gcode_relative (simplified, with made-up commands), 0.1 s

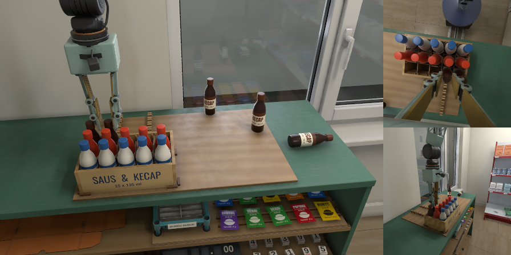R 725 -83 164, 0 0 -100, 0 100 0, 32. Base. Camera -77 -256 647, 83 -7 -55, -10 -99 -2

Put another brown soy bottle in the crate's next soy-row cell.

G91 G1 X0.4 Y-0.1 Z5.5 A0.0 B0.0 C0.0 S38.5
